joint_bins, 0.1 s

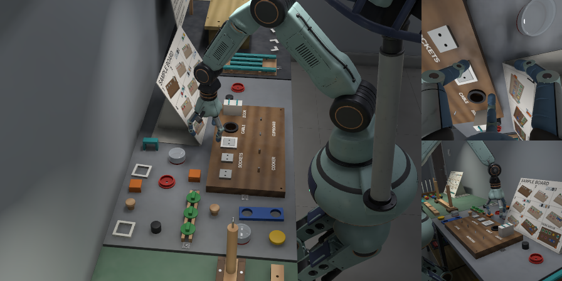R joints 21 32 110 6 30 20, 412 -170 833, 0 0 -100, 70 -71 0, 90, tips 0 -53 147, 46 27 147, -46 26 147. Torso joints 258. Base. Camera 263 1241 1982, 8 -76 -64, -99 -10 0

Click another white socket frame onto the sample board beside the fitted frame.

118 131 118 125 134 123 163 128 128 128 128 128 128 128 128 128 128 128 128 128
